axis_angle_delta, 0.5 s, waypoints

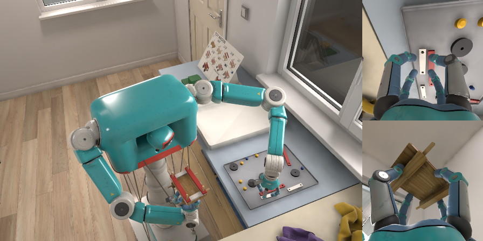R 384 0 303, -1 0 100, 100 0 1, 93, tips 0 -53 123, 39 0 123, 0 53 123, -41 0 124. L 437 376 49, 0 1 -100, -85 -53 -1, 37, tips 0 25 123, 26 0 123, 0 -25 123, -26 0 123. Base. Camera 919 -254 1203, -66 31 -68, 48 88 -6

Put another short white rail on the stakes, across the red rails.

right position: 0.0 0.0 0.0; gripper: 7.8; thumb: 0.0 4.1 -0.9; index: -4.9 0.4 -3.0; middle: 0.0 -5.5 -2.1; ring: 5.0 0.5 -2.9
left position: 0.1 0.6 -0.5; gripper: 1.4; thumb: 0.0 -1.3 0.0; index: -1.2 0.0 0.0; middle: 0.0 1.2 0.0; ring: 1.2 0.0 0.0
base: 0.0 0.0 0.0
